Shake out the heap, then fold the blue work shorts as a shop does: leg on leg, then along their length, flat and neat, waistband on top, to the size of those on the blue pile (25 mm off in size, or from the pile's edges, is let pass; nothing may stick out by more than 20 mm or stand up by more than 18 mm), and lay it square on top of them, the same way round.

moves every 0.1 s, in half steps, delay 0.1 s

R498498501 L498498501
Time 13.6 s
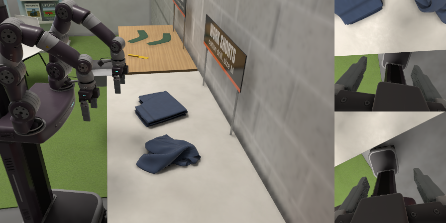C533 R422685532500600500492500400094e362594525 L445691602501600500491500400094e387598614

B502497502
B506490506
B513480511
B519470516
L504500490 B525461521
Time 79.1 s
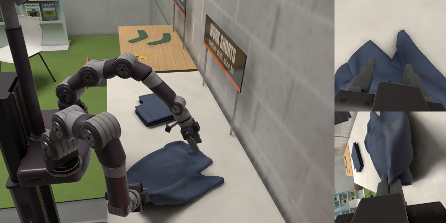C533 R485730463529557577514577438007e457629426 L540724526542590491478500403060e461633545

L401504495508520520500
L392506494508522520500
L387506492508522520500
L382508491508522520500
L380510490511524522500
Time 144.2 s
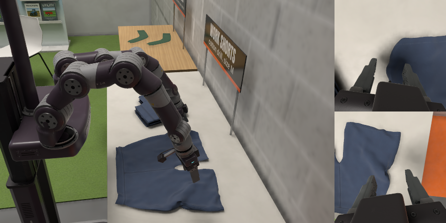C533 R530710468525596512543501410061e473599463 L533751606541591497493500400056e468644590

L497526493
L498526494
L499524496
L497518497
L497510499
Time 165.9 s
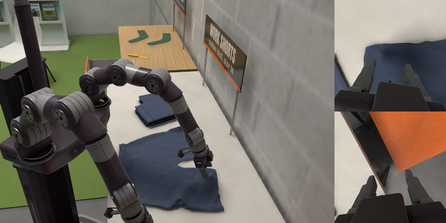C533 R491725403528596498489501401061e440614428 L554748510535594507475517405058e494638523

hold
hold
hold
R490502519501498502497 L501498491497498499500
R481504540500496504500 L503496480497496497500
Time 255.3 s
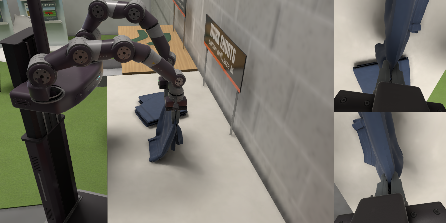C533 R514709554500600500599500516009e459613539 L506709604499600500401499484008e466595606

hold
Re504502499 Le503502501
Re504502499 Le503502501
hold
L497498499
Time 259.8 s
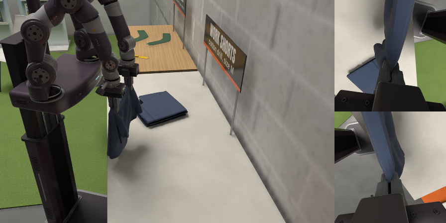C533 R446683534501600500597499478009e418563527 L458683583501600501403501523008e427566600

R478500494 L483500494499504503500
R493500499500502500500
hold
hold
hold
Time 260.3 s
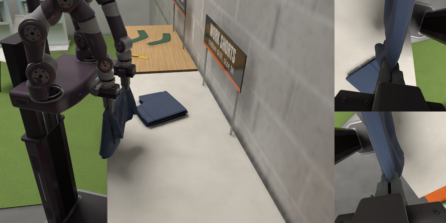C533 R442683533500600500597500475009e415562526 L455683582500600500403500525008e425565600

hold
hold
hold
hold
hold
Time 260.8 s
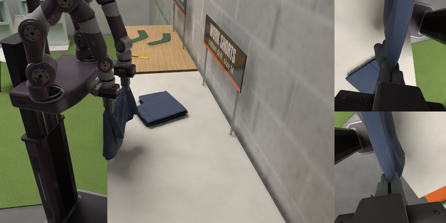C533 R442683533500600500597500475009e415562526 L455683582500600500403500525008e425565600

hold
hold
hold
hold
hold
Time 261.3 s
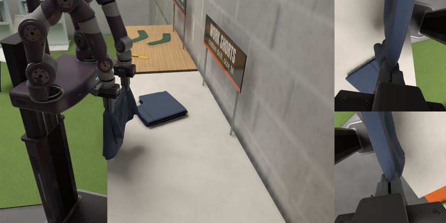C533 R442683533500600500597500475009e415562526 L455683582500600500403500525008e425565600

hold
hold
hold
hold
hold
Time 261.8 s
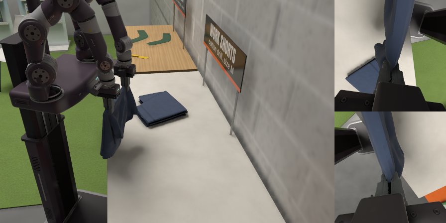C533 R442683533500600500597500475009e415562526 L455683582500600500403500525008e425565600

hold
hold
hold
hold
hold
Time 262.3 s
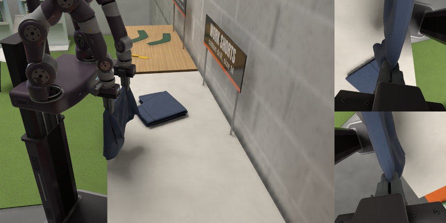C533 R442683533500600500597500475009e415562526 L455683582500600500403500525008e425565600

B500501502
B502502508
B504505519
L501498502 B506509531
B509513543
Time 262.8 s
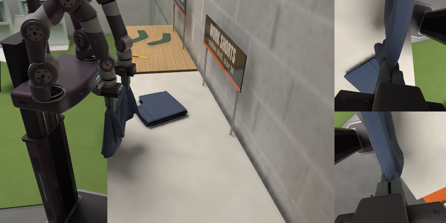C533 R445683536500600501598500479009e417562528 L455683585500600500402500521008e425565602

B511516553
B512519561
R501498502 B513521568
B514522574
B515523578
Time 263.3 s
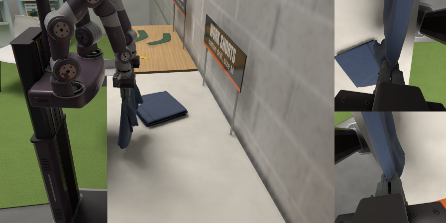C533 R459683558500600501600500500009e432562543 L458683609500600500400500500008e425565617

B516525581
B516525582
B515524579
B514523576
B514522571
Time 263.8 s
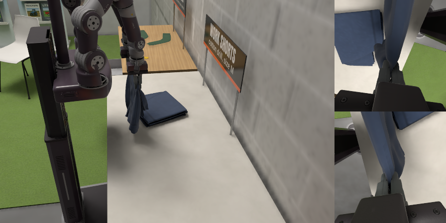C533 R469683593500600500596500529009e447562570 L454683641500600500404500471008e420565639

B513519564
B511517556
B509514547
B507511536
B506510527
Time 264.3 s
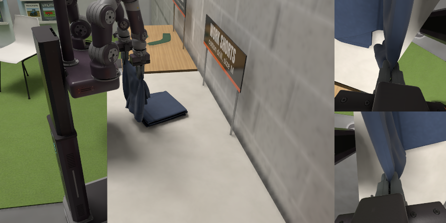C533 R469683616500600501588500548008e453562592 L444682660500600500412500452008e411565653

B504508515
hold
hold
hold
hold
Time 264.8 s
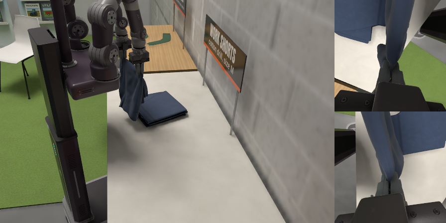C533 R468682621500600500586500551008e455563601 L442682664500600500414500449008e411566659

hold
hold
L503502507
hold
hold
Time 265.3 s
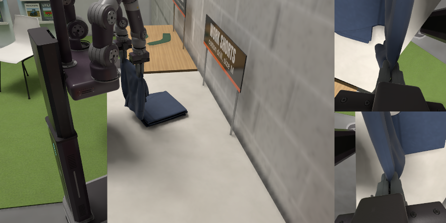C533 R468682620500600501586500551008e455564601 L442682664500600500414500449008e411567660

hold
R501502504 L500504506
hold
hold
R502502506 L503502507
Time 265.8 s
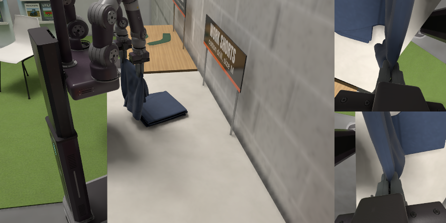C533 R468683621500600501586500551008e455564602 L442682665500600500414500449008e412567660

R502502506
hold
hold
hold
hold
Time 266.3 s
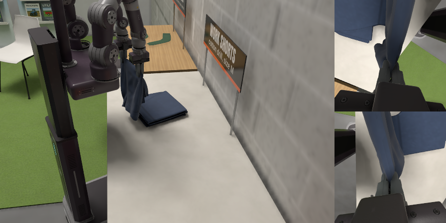C533 R468683621500600501586500551008e455564602 L442682665500600500414500449008e412567660

hold
hold
hold
hold
hold
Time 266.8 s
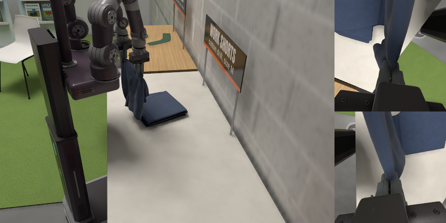C533 R468683621500600501586500551008e455564602 L442683665500600500414500449008e412567660

hold
hold
hold
hold
hold
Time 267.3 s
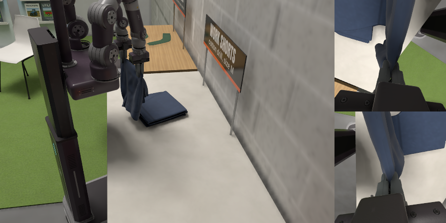C533 R468683621500600501586500551008e455564602 L442682665500600500414500449008e412567660

hold
hold
hold
hold
hold
